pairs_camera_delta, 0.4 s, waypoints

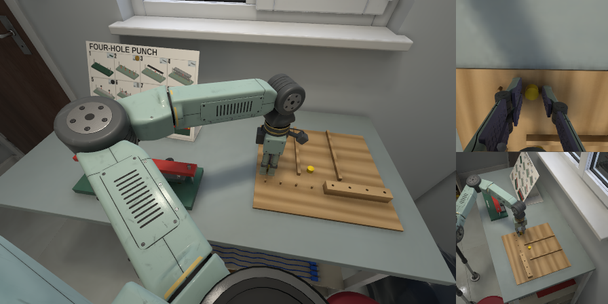R 123 41 616, 0 69 73, 16 -72 68, 31. Base. Camera 505, 0 -69 -73

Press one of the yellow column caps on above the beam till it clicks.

position x=+0 y=+0 z=+0 rotation rx=-0.3 ry=+0.6 rz=+0.4 grip=-21 | base forward=-1 left=+0 turn_left=+0.0
